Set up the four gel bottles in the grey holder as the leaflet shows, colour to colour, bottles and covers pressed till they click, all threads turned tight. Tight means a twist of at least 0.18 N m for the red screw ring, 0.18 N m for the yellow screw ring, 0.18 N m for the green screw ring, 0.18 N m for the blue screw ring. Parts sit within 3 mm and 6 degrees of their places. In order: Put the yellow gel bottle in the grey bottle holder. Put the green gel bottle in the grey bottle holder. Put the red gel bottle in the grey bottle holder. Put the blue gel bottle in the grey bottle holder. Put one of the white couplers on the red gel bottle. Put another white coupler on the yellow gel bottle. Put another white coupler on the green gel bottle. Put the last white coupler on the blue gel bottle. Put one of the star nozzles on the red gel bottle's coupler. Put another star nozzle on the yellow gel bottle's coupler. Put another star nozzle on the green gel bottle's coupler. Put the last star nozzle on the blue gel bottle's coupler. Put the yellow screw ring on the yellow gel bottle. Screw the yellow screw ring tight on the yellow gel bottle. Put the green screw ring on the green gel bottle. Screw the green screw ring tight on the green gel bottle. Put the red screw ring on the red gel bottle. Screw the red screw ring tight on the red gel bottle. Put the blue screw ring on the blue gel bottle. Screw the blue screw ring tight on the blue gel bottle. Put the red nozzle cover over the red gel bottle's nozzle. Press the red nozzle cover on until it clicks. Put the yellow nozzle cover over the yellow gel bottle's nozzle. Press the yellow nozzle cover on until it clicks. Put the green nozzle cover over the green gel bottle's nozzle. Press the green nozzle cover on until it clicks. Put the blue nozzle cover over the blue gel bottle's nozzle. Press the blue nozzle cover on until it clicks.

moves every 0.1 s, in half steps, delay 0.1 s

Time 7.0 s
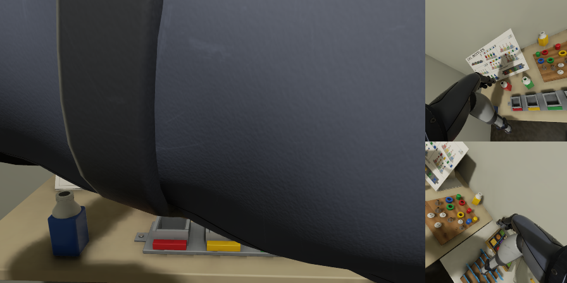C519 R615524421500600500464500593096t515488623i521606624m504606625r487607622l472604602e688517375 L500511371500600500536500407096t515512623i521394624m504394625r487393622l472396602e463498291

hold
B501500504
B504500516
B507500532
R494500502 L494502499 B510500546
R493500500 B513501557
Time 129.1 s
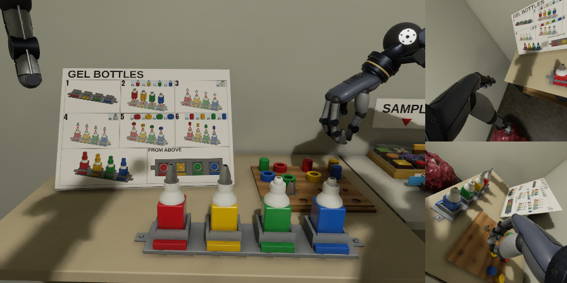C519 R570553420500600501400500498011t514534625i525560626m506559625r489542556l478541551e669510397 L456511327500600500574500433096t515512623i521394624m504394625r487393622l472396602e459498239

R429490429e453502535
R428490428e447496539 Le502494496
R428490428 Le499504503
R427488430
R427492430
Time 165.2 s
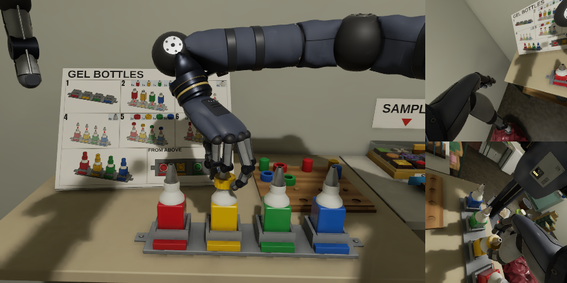C519 R509560382500600500574499433033t515522624i524571625m506571625r490540566l479539559e564506398 L456511327500600500574500433096t515512623i521394624m504394625r487393622l472396602e459499240

Rt500504500i500495500m500495500
Rt500499500i500495500m500500499
Rt500501500i499500500m500499500
R500502500500504500500t500509498i499498499m500496499r500500499
R500502500500526500500t501516496i499495498m500493498r500500497l501500497
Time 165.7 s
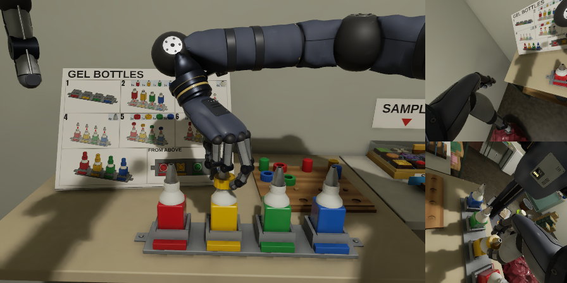C519 R509561382501600500574499433030t515523625i524567625m506569626r490540566l479539559e564506398 L456511327500600500574500433096t515512623i521394624m504394625r487393622l472396602e459499240

R500500500501552502500t501514497
R500500500501576502500m500493497r500500497e553502538
R502500499500594500500t502513497i499494499m500492497r500500497l501500498
R502500499500602500500t502515497l501500498e582498547
R499500498500604500500t502516496i499493498m499491497r500500497l500500498e586490542
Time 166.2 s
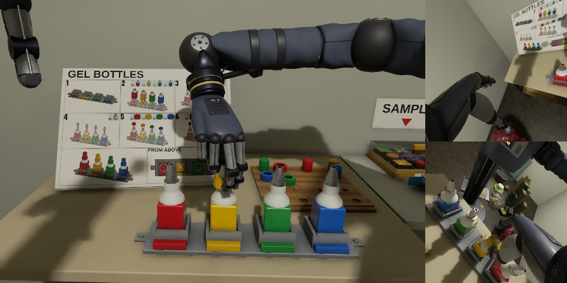C519 R509561382500600501511501401028t515524624i524567625m507569625r490540561l479539555e579507408 L456511327500600500574500433096t515512623i521394624m504394625r487393622l472396602e459499240

R500500500500604500500t502518495l500500498
R500500500499602503500r500501497l500500498e589476528
R500500500499600503500l500501498
R500500500500596500500t501517496m500490497r500501498
R499500498500582500500e538444500
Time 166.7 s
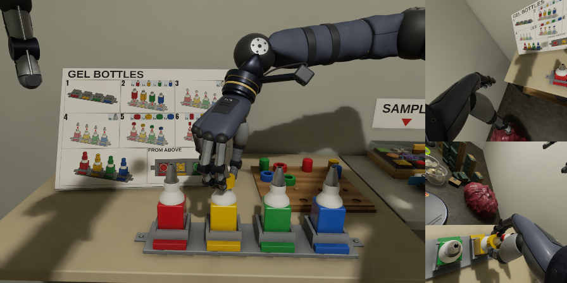C519 R509561381501600500426501433028t515525624i524567625m506569625r490541558l478540552e601500415 L456511327500600500574500433096t515512623i521394624m504394625r487393622l472396602e459499240

R497500499501570502500r500501499l500501499e520426490
R498500501500566500500
R499500503500562500500
R499500503500560500500t502517496r500501499l500501499e492464488
R498500501500560500500e496504500
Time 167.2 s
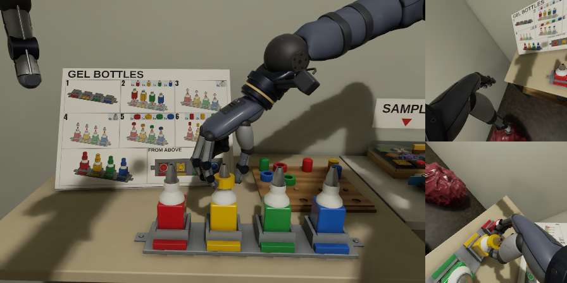C519 R508561382501600500401501488028t515525624i524567625m506569625r490542557l478541551e602483411 L456511327500600500574500433096t515512623i521394624m504394625r487393622l472396602e459499240

R498500501500566500500e490524506
R499500503500574500500
R499500503500586500500
R500502500500596500500e435492480
R502502499500602500500
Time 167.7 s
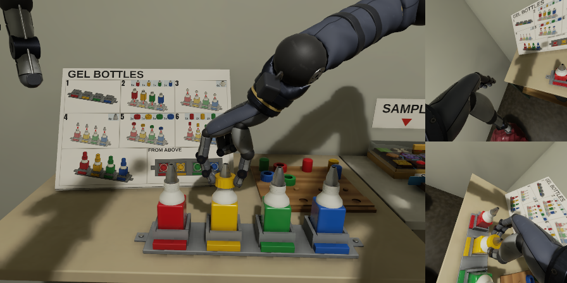C519 R508561382500600500418501558028t515524624i524566625m506568625r490542556l478542551e593486410 L456511327500600500574500433096t515512623i521394624m504394625r487393622l472396602e459499240

R502500499502604499500e411490462
R500502500502604499500
R502502499500604500500e415496452
R502502499499604498500e424496451
R502500499501604497500
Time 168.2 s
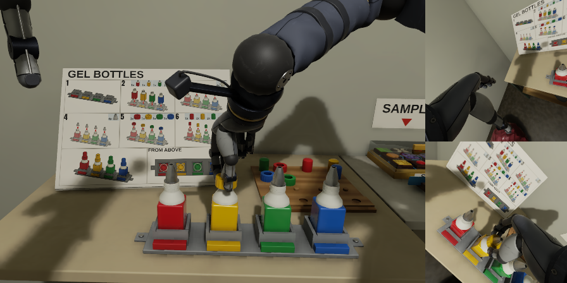C519 R509561382500600500502500600028t515524624i524566625m506568625r490542556l478542551e571485398 L456511327500600500574500433096t515512623i521394624m504394625r487393622l472396602e459499240

R500502500502602499500
R501502502500600500500e453520468
R501500502500588500500e465500468
R500500500500568500500e473496472
R500500500500540500500
